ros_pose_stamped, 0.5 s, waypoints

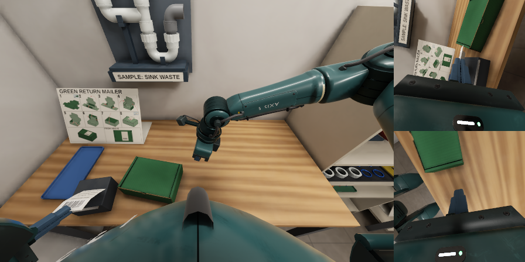R 376 -2 188, 4 21 -98, 98 -18 0, 0. L 205 364 173, 84 -38 -39, -43 -4 -90, 0. Base. Head 0 45. Camera 110 0 584, 71 0 -71, 1 -100 0
right_pose: {position: {x: 0.3759, y: -0.0015, z: 0.1878}, orientation: {x: -0.765, y: -0.635, z: -0.083, w: 0.069}}
right_gripper: {position: 0.0000}
left_pose: {position: {x: 0.2051, y: 0.3639, z: 0.1727}, orientation: {x: -0.524, y: 0.648, z: -0.493, w: 0.250}}
left_gripper: {position: 0.0003}
base: {forward: 0.0000, left: 0.0000, turn_left: 0.000}
head: {pan: 0.006, tilt: 0.785}

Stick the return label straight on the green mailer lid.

right_pose: {position: {x: 0.3761, y: -0.0013, z: 0.1877}, orientation: {x: -0.765, y: -0.635, z: -0.083, w: 0.069}}
right_gripper: {position: 0.0003}
left_pose: {position: {x: 0.3279, y: 0.1976, z: 0.1633}, orientation: {x: -0.421, y: 0.695, z: -0.544, w: 0.210}}
base: {forward: 0.0000, left: -0.0001, turn_left: 0.000}
